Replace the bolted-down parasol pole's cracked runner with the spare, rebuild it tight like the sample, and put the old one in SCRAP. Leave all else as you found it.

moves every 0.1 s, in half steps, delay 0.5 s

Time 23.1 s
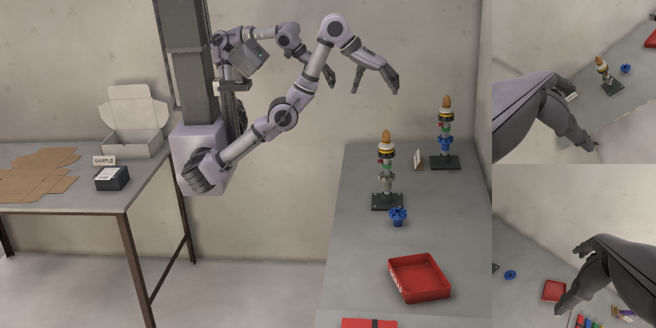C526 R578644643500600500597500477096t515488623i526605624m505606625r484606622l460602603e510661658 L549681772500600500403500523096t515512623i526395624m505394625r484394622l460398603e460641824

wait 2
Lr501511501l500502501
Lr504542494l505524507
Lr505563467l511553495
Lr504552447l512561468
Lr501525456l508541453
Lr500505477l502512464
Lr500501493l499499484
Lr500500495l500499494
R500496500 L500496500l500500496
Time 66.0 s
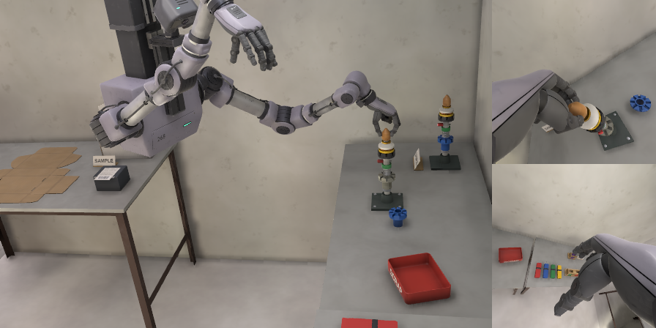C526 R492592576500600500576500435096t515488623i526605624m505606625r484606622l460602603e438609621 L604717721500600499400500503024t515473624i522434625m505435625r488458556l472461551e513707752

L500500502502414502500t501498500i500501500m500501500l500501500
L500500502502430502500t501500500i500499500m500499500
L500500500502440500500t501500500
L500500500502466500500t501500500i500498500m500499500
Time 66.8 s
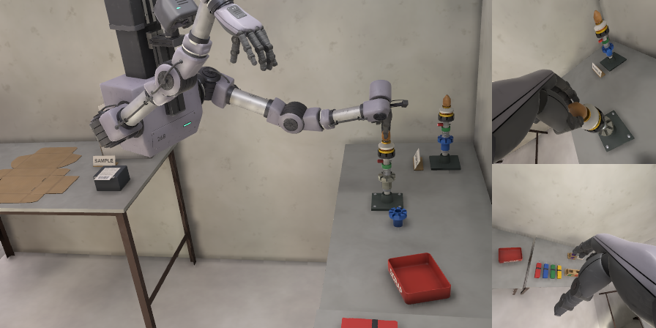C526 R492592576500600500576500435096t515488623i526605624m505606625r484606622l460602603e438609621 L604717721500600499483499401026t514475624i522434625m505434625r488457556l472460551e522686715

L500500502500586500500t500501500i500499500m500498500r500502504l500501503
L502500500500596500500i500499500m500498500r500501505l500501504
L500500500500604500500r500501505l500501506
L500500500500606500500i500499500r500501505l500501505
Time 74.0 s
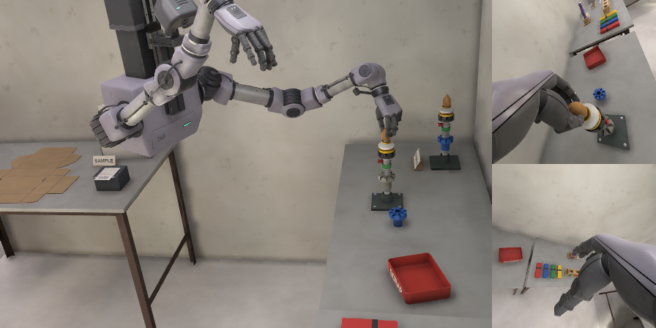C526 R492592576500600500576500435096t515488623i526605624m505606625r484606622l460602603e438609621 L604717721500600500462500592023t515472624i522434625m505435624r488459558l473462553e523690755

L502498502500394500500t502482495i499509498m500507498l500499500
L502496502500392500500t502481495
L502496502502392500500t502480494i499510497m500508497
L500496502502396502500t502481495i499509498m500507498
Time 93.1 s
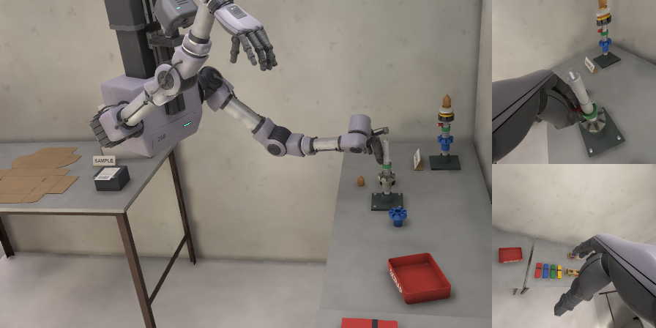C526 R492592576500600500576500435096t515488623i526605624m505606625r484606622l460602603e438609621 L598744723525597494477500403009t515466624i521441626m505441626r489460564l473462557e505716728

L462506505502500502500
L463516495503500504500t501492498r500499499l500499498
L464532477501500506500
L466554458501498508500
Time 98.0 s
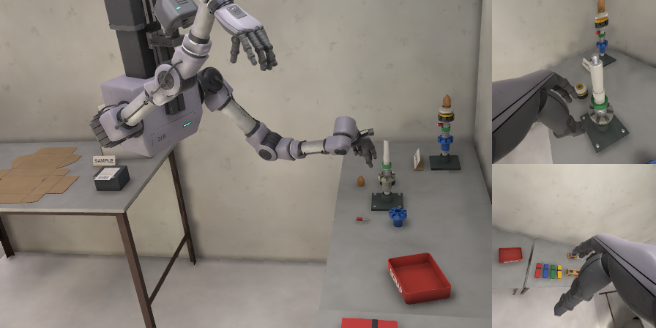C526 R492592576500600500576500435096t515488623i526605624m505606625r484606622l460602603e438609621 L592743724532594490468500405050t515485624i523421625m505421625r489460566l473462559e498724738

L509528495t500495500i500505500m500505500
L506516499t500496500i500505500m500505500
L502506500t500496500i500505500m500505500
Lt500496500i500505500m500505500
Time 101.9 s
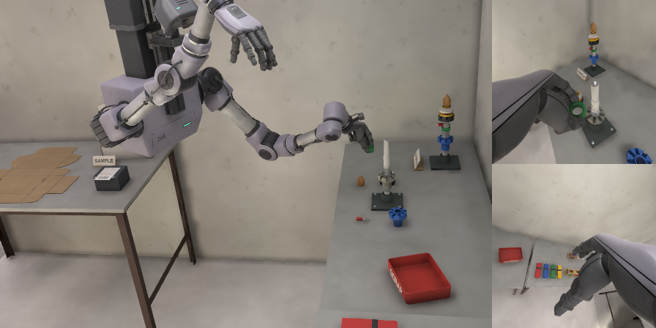C526 R492592576500600500576500435096t515488623i526605624m505606625r484606622l460602603e438609621 L585731719537592484461500408029t515476624i522431625m505432625r488458557l472461552e495726738

L469602494500502502500
L475602496
L483590496500500500500
L490570497
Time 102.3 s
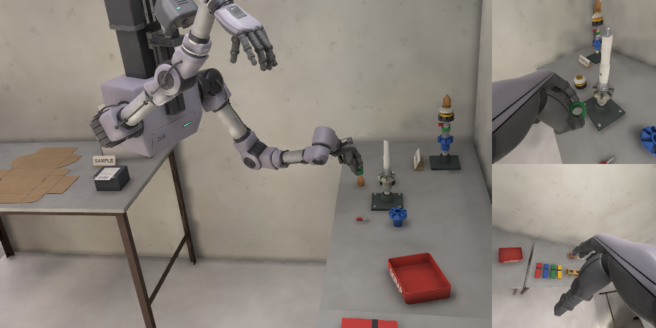C526 R492592576500600500576500435096t515488623i526605624m505606625r484606622l460602603e438609621 L575752717537592485461500408029t515476624i522431625m505432625r488458557l472461552e480734740

L496544499
L500518500
hold
hold
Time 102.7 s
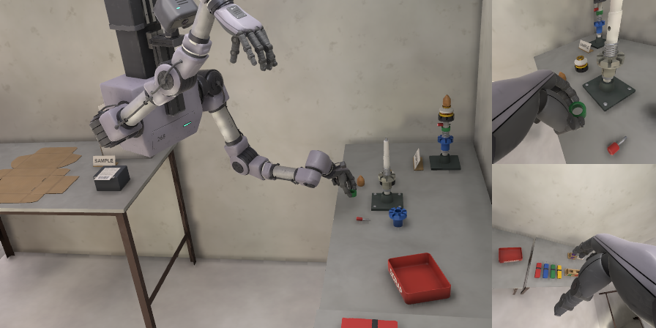C526 R492592576500600500576500435096t515488623i526605624m505606625r484606622l460602603e438609621 L568774716536592484460500408029t515476624i522431625m505432625r488458557l472461552e469738740

hold
L498506500497500496500
L498514502495500495500t500495499i500503499
L496518503497500496500t500498500i500501500m500501500
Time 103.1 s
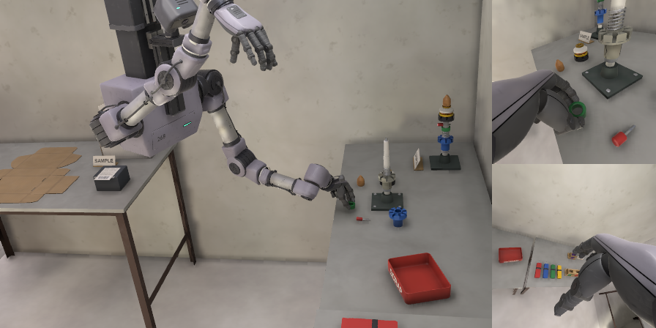C526 R492592576500600500576500435096t515488623i526605624m505606625r484606622l460602603e438609621 L567785716536592485460500408029t515476624i522431625m505432625r488458557l472461552e467738739

L498514502t500501500i500499500m500499500
L502506498500500498500
Lt500501500i500499500m500499500
L500500500t500501500i500499500m500499500
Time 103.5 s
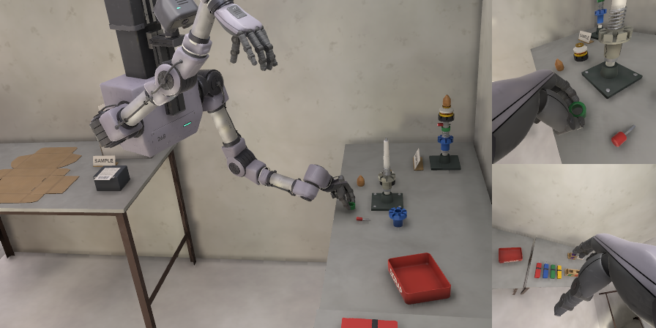C526 R492592576500600500576500435096t515488623i526605624m505606625r484606622l460602603e438609621 L566786716538591483460500408029t515476624i522431625m505432625r488458557l472461552e467738739

Lt500503500i500497500m500497500
Lt500506500i501493500m500492500r500501503l500501502
Lt500508500i501492500m500491500r500501505l500501504
Lm500493500r500501506l500501505
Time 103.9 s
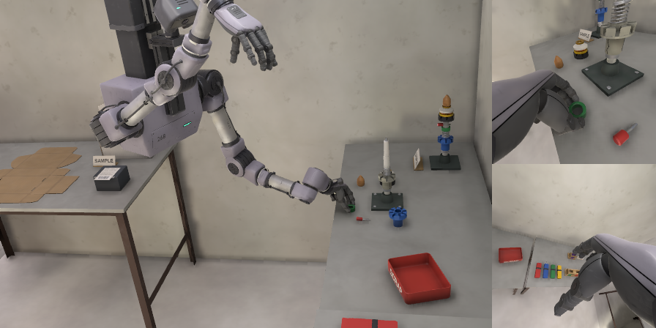C526 R492592576500600500576500435096t515488623i526605624m505606625r484606622l460602603e438609621 L566788716539590483460500408032t515477624i523430625m505431625r488458557l472461552e466739740

Lm500496500r500501505l500501505
Lr500501504
L499492504l500500502
L496474513l500500501
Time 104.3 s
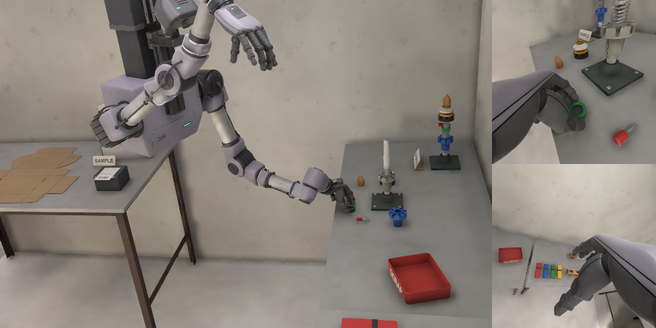C526 R492592576500600500576500435096t515488623i526605624m505606625r484606622l460602603e438609621 L566788716539590483460500408041t515481625i523425625m505426625r488459559l473461553e466739740

L503454524500502498500
L523434535499502496500
L544420540499502496500t500497500i500503500m500503500
L561414534t501496500i500502500m500502500
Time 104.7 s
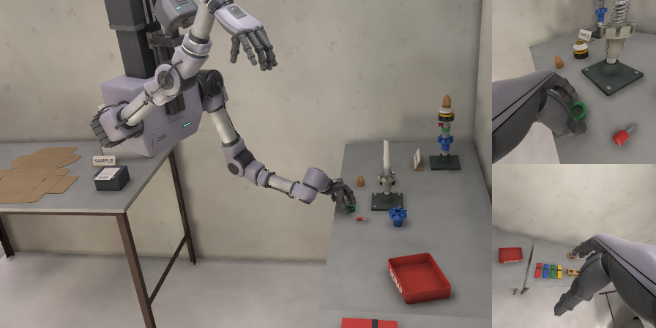C526 R492592576500600500576500435096t515488623i526605624m505606625r484606622l460602603e438609621 L566788716539590483460500408050t515486624i523421625m505421625r489460565l473463559e466739740

L572416524498502498500t500499500i500501500m500501500
L577420513t500499500i500501500m500501500
L578424505499500496500t500495500i500503500m500503500r500499499l500500499
L578428495499498496500t500499500i500501500m500501500r500500501l500500501
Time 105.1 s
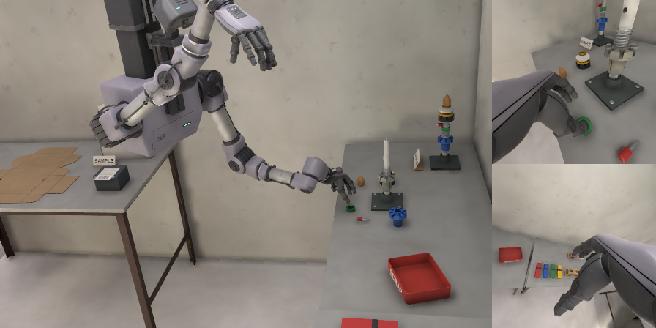C526 R492592576500600500576500435096t515488623i526605624m505606625r484606622l460602603e438609621 L569777722541590482459500409050t515486624i523421625m505421625r489460566l473463559e467738746

L575438487499498496500r500500501
L562458483497496494500r500500501l500500501
L544488484t500497500i500503500m500503500
L527522488500498498500t500495500i500505500m500505500
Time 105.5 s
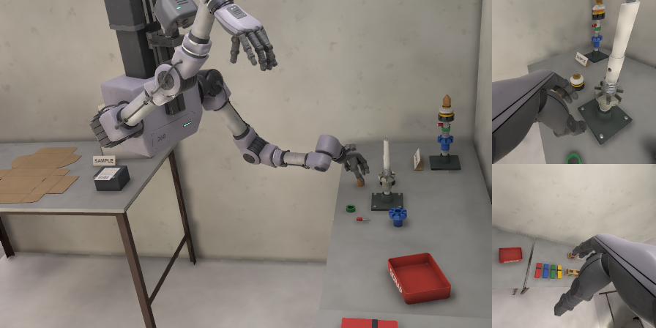C526 R492592576500600500576500435096t515488623i526605624m505606625r484606622l460602603e438609621 L585759726542589480458500409046t515484625i523423625m505423625r489460566l473463559e481733751

L517538491t500495500m500505500
L511534494t500495500i500505500m500505500
L508520497t500496500i500505500m500505500
Lt500496500i500505500m500505500
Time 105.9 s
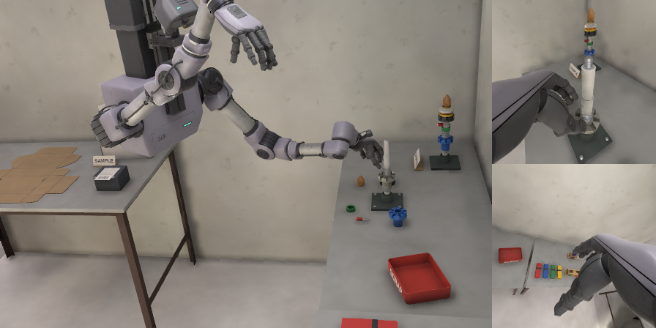C526 R492592576500600500576500435096t515488623i526605624m505606625r484606622l460602603e438609621 L600748723545587480460499408044t515482625i523424625m505424625r489460566l473463560e494726744

L500502500t500495500i500505500m500505500
Lt500495500i500505500m500505500
Lt500500499i500501500m500505500
Lt500496499i500502499m500501499
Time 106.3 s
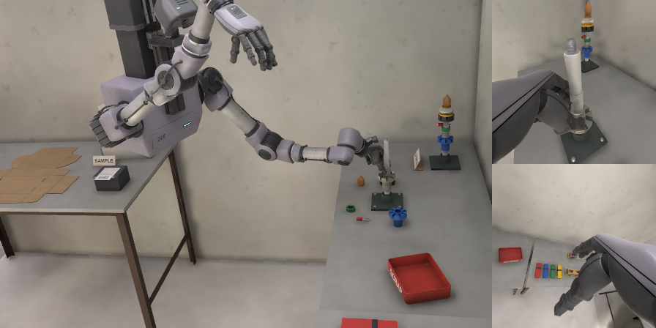C526 R492592576500600500576500435096t515488623i526605624m505606625r484606622l460602603e438609621 L603754722545587480461500408032t515477625i523430625m505430625r489460566l473463560e496725739

Lt501491498i500503499m500502499r500500497l500500498
Lt501492499m500500499
Lr500500497l500500497
L500492500t500495499m500502499r500500497
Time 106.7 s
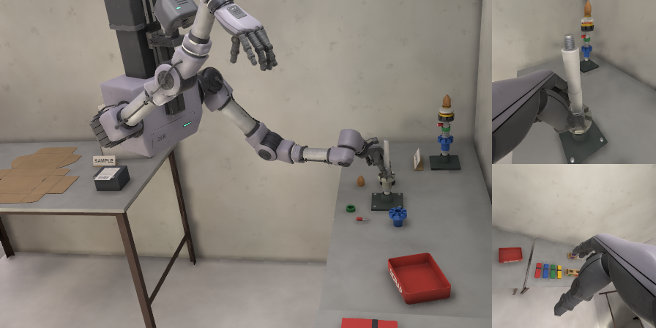C526 R492592576500600500576500435096t515488623i526605624m505606625r484606622l460602603e438609621 L603755722546587480461500408025t515474625i522434626m505435626r489460566l473463560e496725738

L500474500l500500498
L500452500
L500438500t501494499r500499498l500499498
L500430500
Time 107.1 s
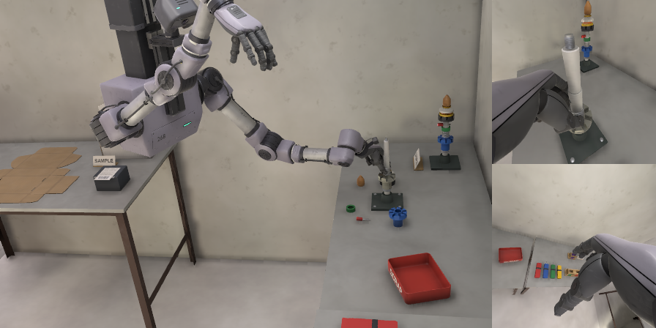C526 R492592576500600500576500435096t515488623i526605624m505606625r484606622l460602603e438609621 L603755722546587480461500408024t515473625i522434625m505435625r489460564l473463558e496725738

L502428502m500503499l500499498
L502426502r500499499
L500428500
L500430500
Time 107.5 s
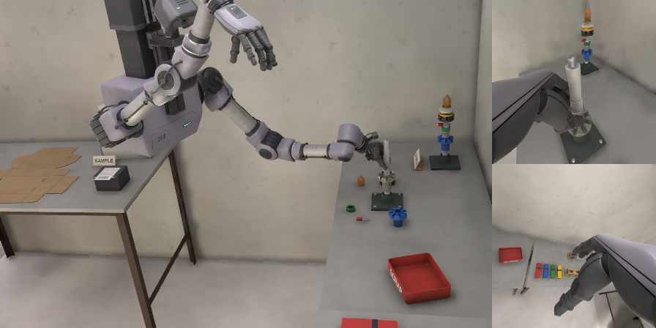C526 R492592576500600500576500435096t515488623i526605624m505606625r484606622l460602603e438609621 L603748722546587480461500408024t515473625i522434625m505435625r489460561l473463556e497724739

L500430500i500504499r500500499l500499499
L501430504500498500500t501493498
L496438515500496498500
L490462526500492498500
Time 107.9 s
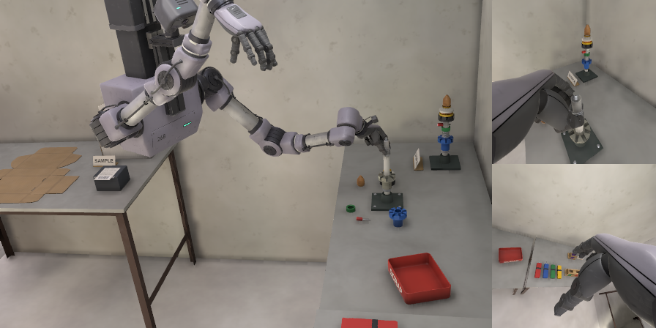C526 R492592576500600500576500435096t515488623i526605624m505606625r484606622l460602603e438609621 L603732722546587480461500408024t515473625i522433625m505435625r488458559l473461554e501721740

L481494535500492500500
L471530537500494500500r500500499
L459562536500494498500l500500499
L450584529
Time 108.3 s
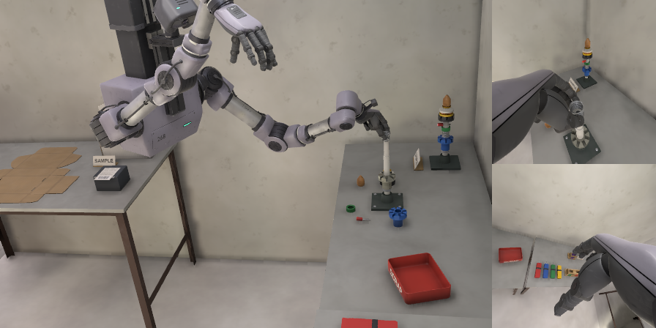C526 R492592576500600500576500435096t515488623i526605624m505606625r484606622l460602603e438609621 L603717723546587481462500408024t515473624i522434625m505435625r488458558l472461553e506716738

L449592522
L450594517
L453594513
L455598511500502500500
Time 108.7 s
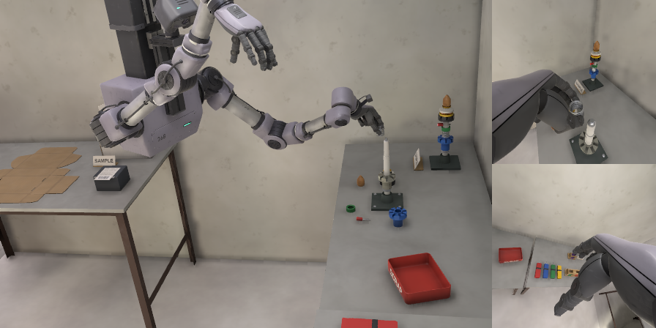C526 R492592576500600500576500435096t515488623i526605624m505606625r484606622l460602603e438609621 L598718730548586483466500406024t515473624i522434625m505435625r488458558l472460553e505717745

L457596508
L459602510498502500500
L465602507498504500500
L469600507500506500500
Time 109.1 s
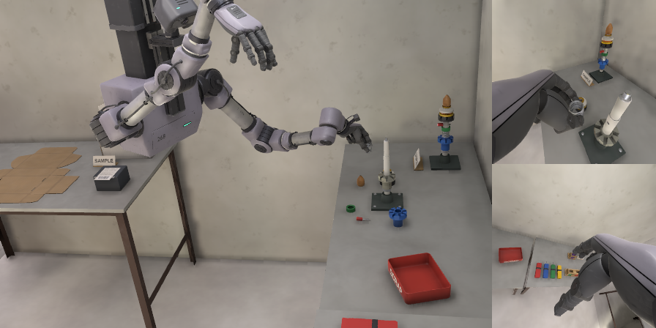C526 R492592576500600500576500435096t515488623i526605624m505606625r484606622l460602603e438609621 L588738735549586483468500405024t515473624i522434625m505435625r488458557l472461552e492725758

L475600506500506500500
L482588505500506498500
L492568503
L496544503500504500500
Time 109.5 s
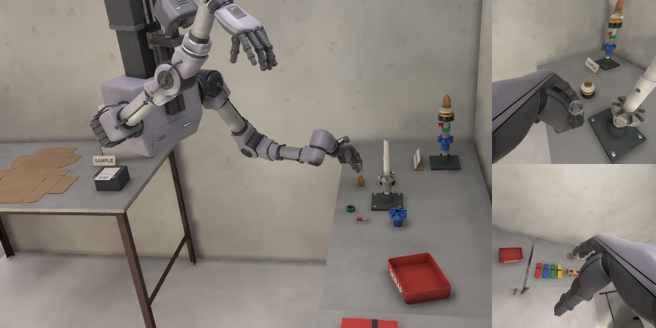C526 R492592576500600500576500435096t515488623i526605624m505606625r484606622l460602603e438609621 L579759737548586482466500406024t515473624i522434625m505435625r488458557l472461552e479731763

L500520502
hold
hold
hold
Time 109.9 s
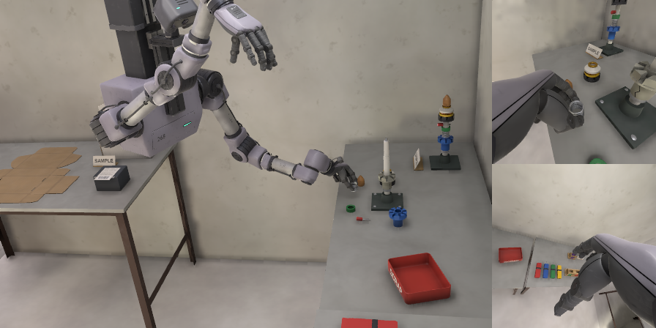C526 R492592576500600500576500435096t515488623i526605624m505606625r484606622l460602603e438609621 L574780738548585480462500408024t515473624i522434625m505435625r488458557l472461552e469735762

L500506500498500502500
L502512500497500507500t500495499
L502514500t500498500i500501500m500501500
L502512500t500501500i500499500m500499500
hold
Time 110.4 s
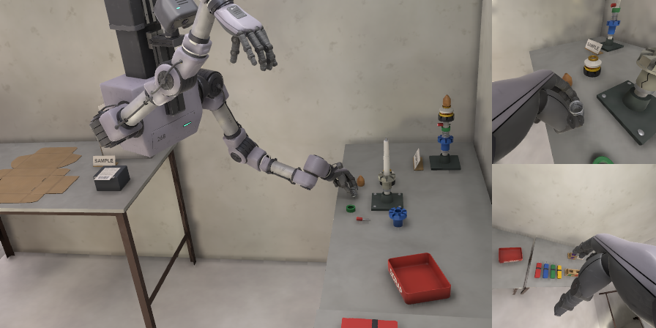C526 R492592576500600500576500435096t515488623i526605624m505606625r484606622l460602603e438609621 L574784738548585480461500408024t515473624i522434625m505435625r488458557l472461552e468735761

Lt500501500i500499500m500499500
Li500499500m500499500
Lt500503500i500497500m500497500
Lt500506500i501493500m500492500r500501503l500501502
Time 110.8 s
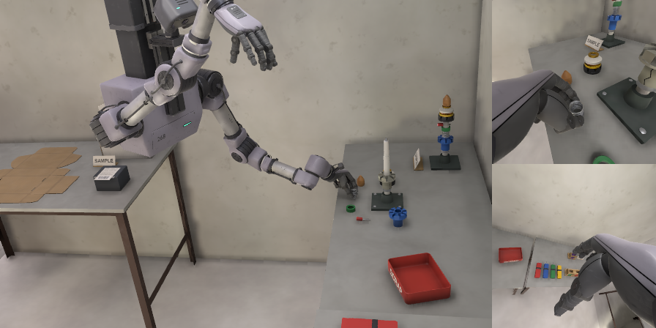C526 R492592576500600500576500435096t515488623i526605624m505606625r484606622l460602603e438609621 L574786738545587478461498408024t515473624i522434625m505435625r488458557l472461552e469735761

Lt500508500i501492500m500491500r500501505l500501504
Lr500501506l500501505
Lt500503500r500501505l500501505
L500498500t501500500i500501500m500501500r500501504
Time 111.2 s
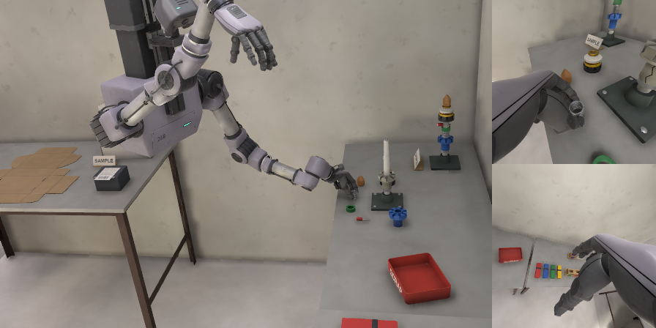C526 R492592576500600500576500435096t515488623i526605624m505606625r484606622l460602603e438609621 L574787738545587478461498408027t515475624i522432626m505433625r488458557l472461552e469735761

L504480497502500500500t500503500i500498500m500497500
L511456492504500497500t500506500i501494500m500494500l500500501
L530432482504500497500t500509500i501490500m500490500
L547422473t500511500i501489500m500489500
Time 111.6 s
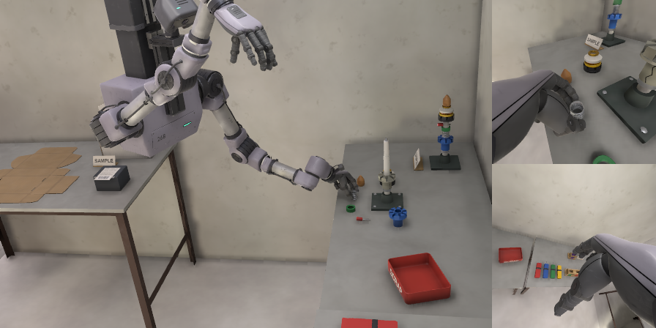C526 R492592576500600500576500435096t515488623i526605624m505606625r484606622l460602603e438609621 L574787738545587478461498408042t515482624i523424626m505425625r489459562l473462556e469735761

L562416467t500512500i501489500m500489500
L566416464i501492500m500491500
L567422462m500495500
L569428460
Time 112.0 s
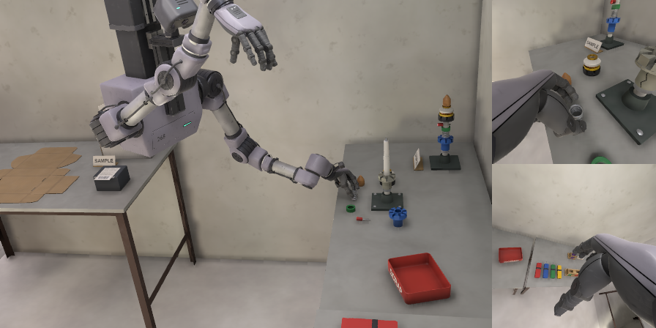C526 R492592576500600500576500435096t515488623i526605624m505606625r484606622l460602603e438609621 L575782737546586480461499408048t515485625i523422626m505422625r489460566l473462559e470735761

L564450465
L551476472t500499500m500502500
L534512483t500495500i500504500m500505500
L521534489
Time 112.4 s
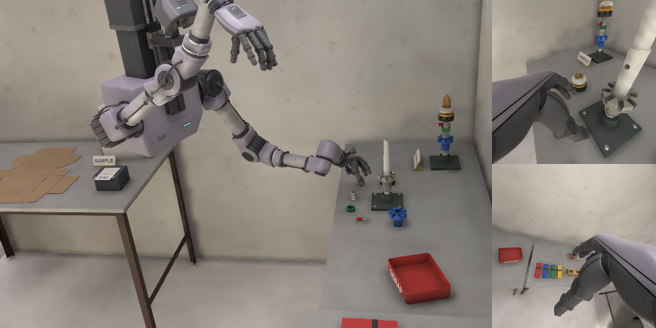C526 R492592576500600500576500435096t515488623i526605624m505606625r484606622l460602603e438609621 L586765731546586480461500408074t515498625i525409626m505409625r489460566l473462559e481732754

L511536494t500496500m500505500
L507526495t500496500i500504500m500505500
L506512499t500496500m500505500
Lt500496500i500504500m500505500
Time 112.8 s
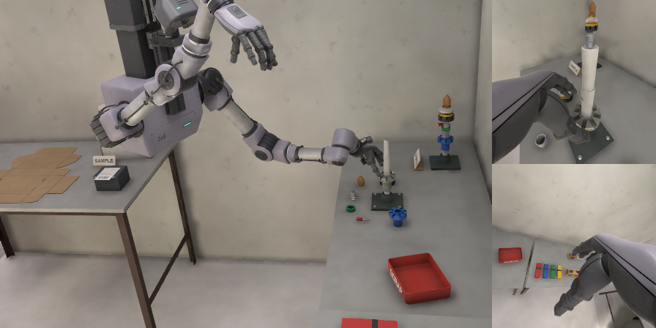C526 R492592576500600500576500435096t515488623i526605624m505606625r484606622l460602603e438609621 L600754724546587480461500408077t515499624i525407626m505407625r489460566l473462559e493726742

Lt500496500i500504500m500505500
L498500500t500501500i500504500m500502500
Li500504500m500500499
Li500504500
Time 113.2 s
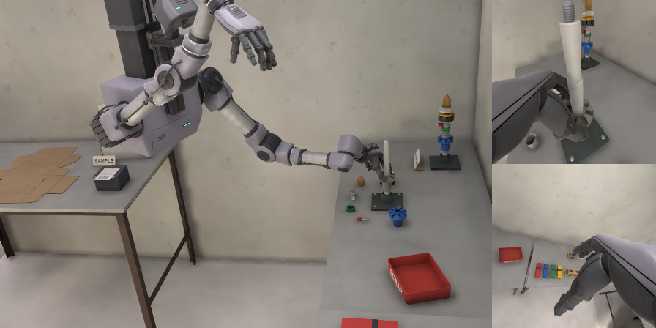C526 R492592576500600500576500435096t515488623i526605624m505606625r484606622l460602603e438609621 L603760722546587480461500408067t515494624i524411626m505413625r489460566l473462559e495725738

Li500505500
Lt500497500i500501500m500502500
Lt501491500i500503500m500504500r500499498l500500499
Lt501485499i500506499m500507499r500500497l500500497
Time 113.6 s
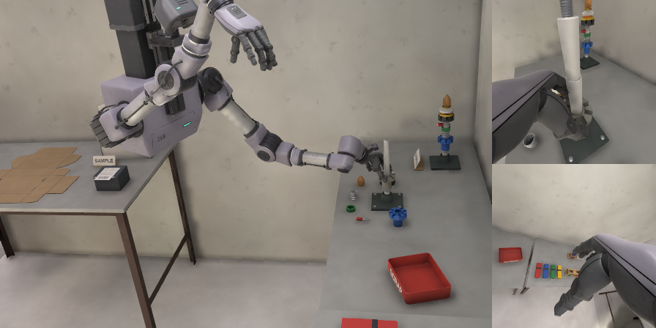C526 R492592576500600500576500435096t515488623i526605624m505606625r484606622l460602603e438609621 L603761722546586480461500408061t515493624i524417626m505417626r489460566l473462559e495725738

Lt501485499i499507499
Lt501485499i499509499m500508499r500500497
Lm500508499r500500497l500500498
Lt500485499l500500498
Lr500500497l500500498
Ll500499498
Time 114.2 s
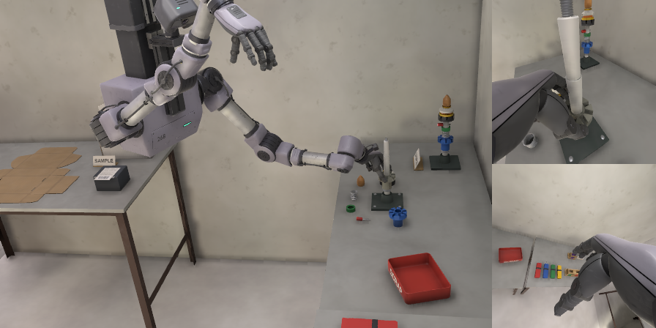C526 R492592576500600500576500435096t515488623i526605624m505606625r484606622l460602603e438609621 L603761722546587480461500408057t515491624i524419626m505418625r489460564l473462557e495725738

hold
L500496500r500499498l500499498
L500478500
L500458500
L500440500t501485499r500499499l500499499
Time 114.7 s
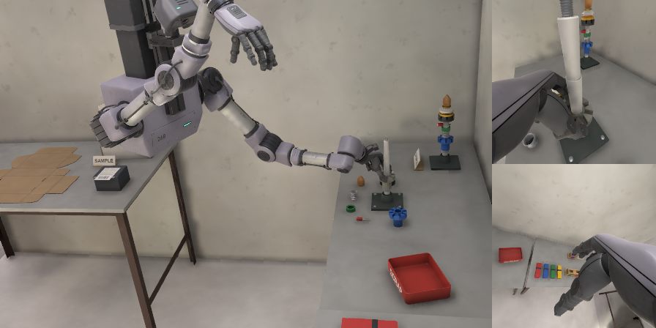C526 R492592576500600500576500435096t515488623i526605624m505606625r484606622l460602603e438609621 L603761722546587480461500408057t515491624i524419625m505419625r489460560l473462554e495725738

L500430500
L500426500
L500428500r500499499l500499499
L500426500
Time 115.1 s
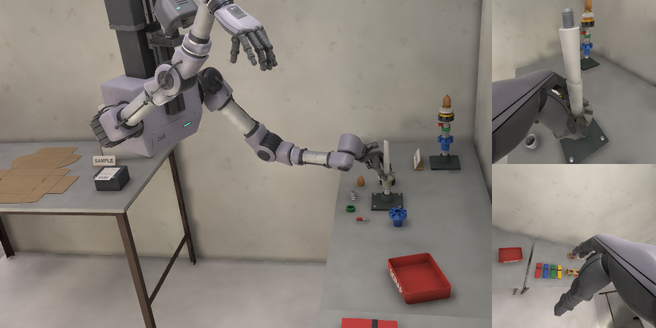C526 R492592576500600500576500435096t515488623i526605624m505606625r484606622l460602603e438609621 L603758722546587480461500408057t514491624i524419625m505419625r488459557l473461552e495725738

L500426500
L500426500
L502428500
L502428500
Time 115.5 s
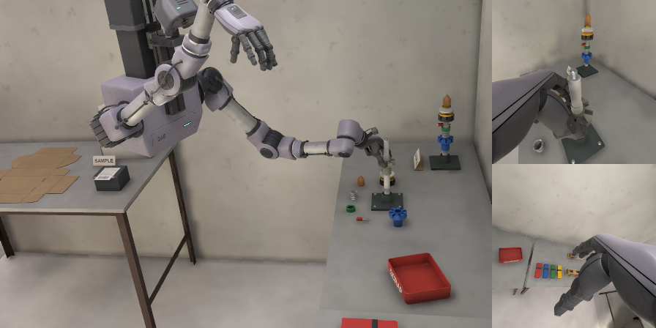C526 R492592576500600500576500435096t515488623i526605624m505606625r484606622l460602603e438609621 L603743722546586480461500408057t515491625i524419625m505419625r488458557l472460551e498723739

L500428500
L500426500
L500430498
L498446484500502500500
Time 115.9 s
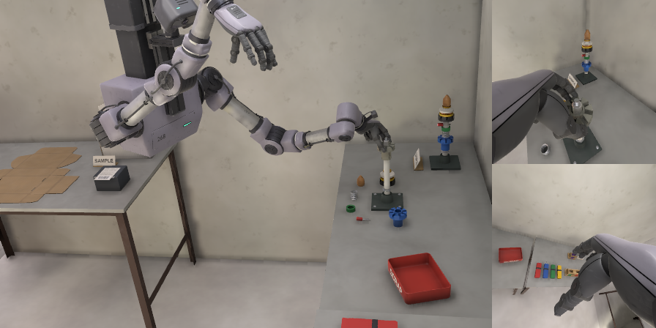C526 R492592576500600500576500435096t515488623i526605624m505606625r484606622l460602603e438609621 L603727722546586480461500408057t515491625i524419625m505419625r488457556l472459551e502720739

L493466467500504500500
L485498441500502500500
L481530422
L476554417500498500500
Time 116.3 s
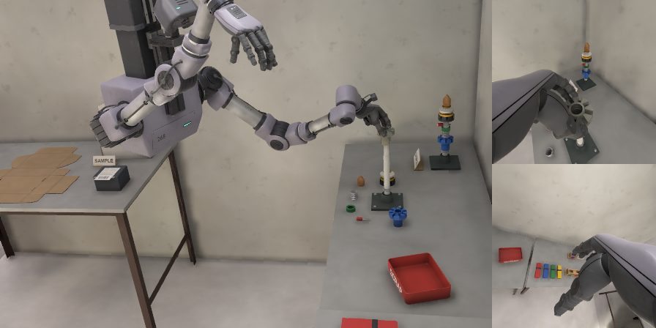C526 R492592576500600500576500435096t515488623i526605624m505606625r484606622l460602603e438609621 L603712722546586480461500408057t515491625i524419625m505419625r488457556l472459551e507715737

L472568419
L469574428
L470572436
L474556449500502500500
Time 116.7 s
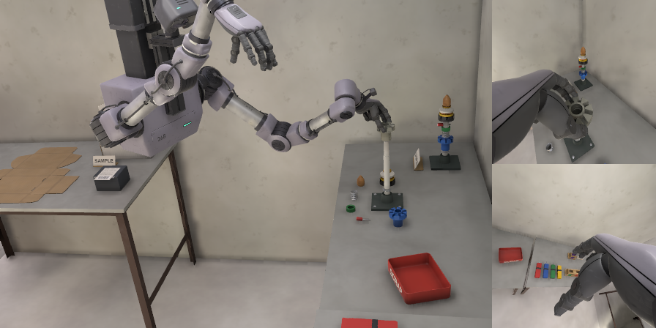C526 R492592576500600500576500435096t515488623i526605624m505606625r484606622l460602603e438609621 L601707713546586480459500409057t515491625i524419625m505419625r488457556l472459551e509712729

L483536464500504500500
L491516481
hold
hold
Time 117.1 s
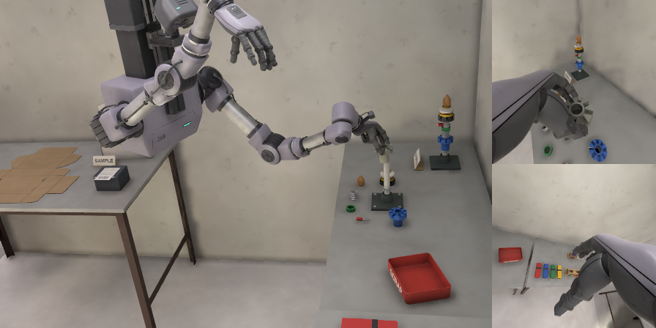C526 R492592576500600500576500435096t515488623i526605624m505606625r484606622l460602603e438609621 L595721696546587480460500408057t515491625i524419625m505419625r488457556l472459551e500718716

hold
hold
hold
B506496500
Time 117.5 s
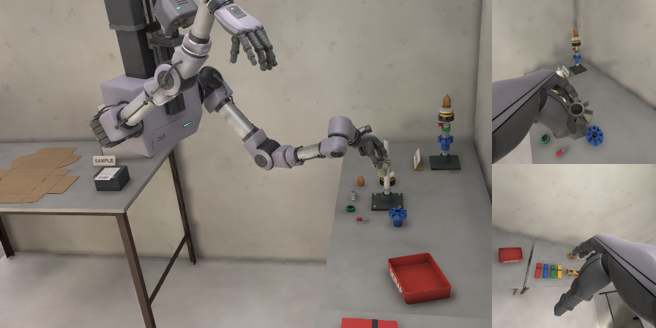C526 R492592576500600500576500435096t515488623i526605624m505606625r484606622l460602603e438609621 L592728689546587480459500409057t515491625i524419625m505419625r488457556l472459551e494720711

B516490500
B527482500
B536476500
B543471501
B549467501
B552465500
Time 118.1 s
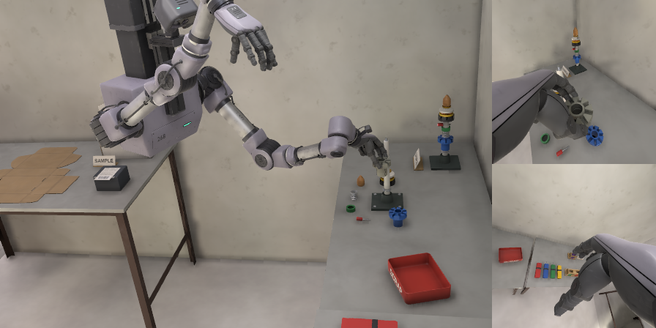C526 R492592575500600500576500435096t515488623i526605624m505606625r484606622l460602603e438609620 L592728689546587480459500409057t515491625i524419625m505419625r488457556l472459551e494720711

B553464500
B550466500
B546468500
B539473500
